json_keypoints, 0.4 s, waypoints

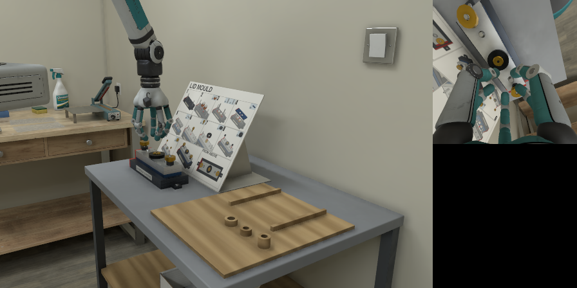R 582 -21 124, 0 0 -100, 36 93 0, 42, tips 0 -29 147, 28 -9 146, 17 23 146, -17 24 146, -28 -9 146. Base. Camera -347 -787 413, 84 48 -26, 50 -87 1
{"arm": {"points": [581.9, -21.0, 243.8, 570.7, -50.4, 123.9, 593.0, 7.8, 123.7], "thumb": [0.0, -29.2, 146.6], "index": [28.1, -8.9, 146.4], "middle": [17.1, 23.4, 146.4], "ring": [-17.0, 23.9, 146.4], "little": [-28.1, -9.0, 146.4]}, "base": [0.0, 0.0, 0.000]}

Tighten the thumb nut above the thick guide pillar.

{"arm": {"points": [596.3, 4.2, 243.8, 611.6, -22.6, 123.7, 580.4, 31.7, 124.0], "thumb": [0.0, -29.4, 146.7], "index": [27.5, -9.0, 146.4], "middle": [17.4, 23.1, 146.4], "ring": [-16.7, 23.4, 146.4], "little": [-28.2, -9.1, 146.3]}}
